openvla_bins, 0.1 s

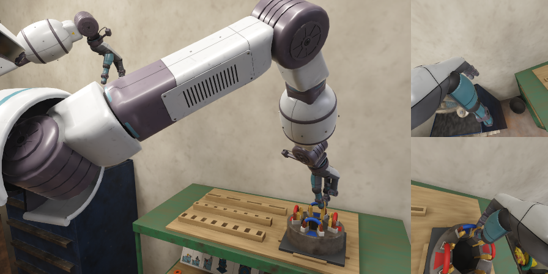R 421 232 976, 5 98 20, 85 -14 51, 0, tips 21 43 153, 24 69 155, 9 56 78. L -414 -256 1240, 3 98 20, -30 20 -93, 119, tips 21 14 152, 30 -130 154, 6 -130 154. Base. Camera 582, -3 -98 -20

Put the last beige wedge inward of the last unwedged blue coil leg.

128 128 128 128 128 128 0 128 128 128 128 128 128 128 128 128 128 128 128 128 128 128 255 128 128 128 128 128 128 128 128 128 128 128 128
